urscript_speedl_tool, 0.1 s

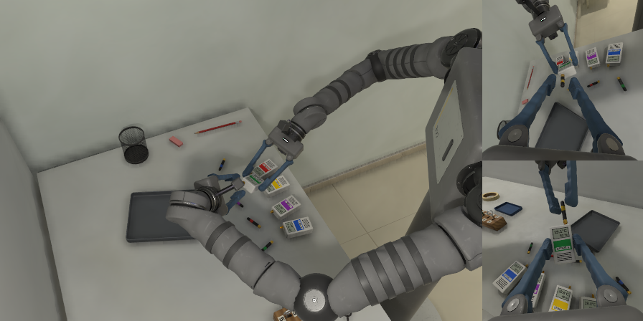R 39 1034 805, -64 42 -64, -76 -19 63, 44. L -15 986 745, 42 58 70, 31 63 -71, 29. Camera 1170, 0 76 65, 100 0 0

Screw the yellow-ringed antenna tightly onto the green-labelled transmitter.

speedl(in_tool([0.000, 0.000, 0.000, 0.00, 0.00, 0.00]), a=5) # right
rq_move(183) # right
speedl(in_tool([0.008, -0.002, -0.013, 0.00, 0.00, 0.00]), a=5) # left
rq_move(194) # left
